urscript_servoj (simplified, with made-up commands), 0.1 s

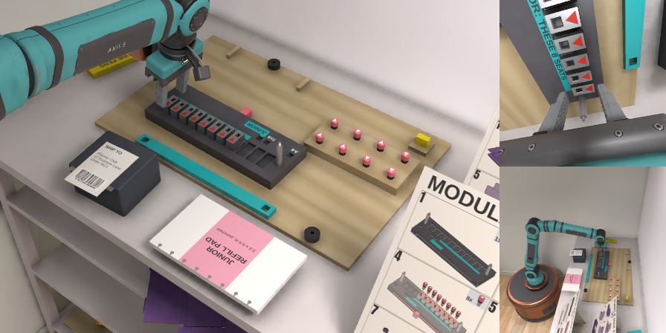R joints 1 13 92 12 75 -89, 787 29 895, 2 20 -98, -100 10 0, 46. Camera -61 -721 1820, 59 39 -71, 55 -84 -1
servoj([0.0232, 0.2219, 1.5994, 0.2126, 1.3034, -1.5513])
rq_move(148)

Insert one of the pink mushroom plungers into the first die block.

servoj([0.0573, 0.2362, 1.5583, 0.1881, 1.3392, -1.5826])
rq_move(187)
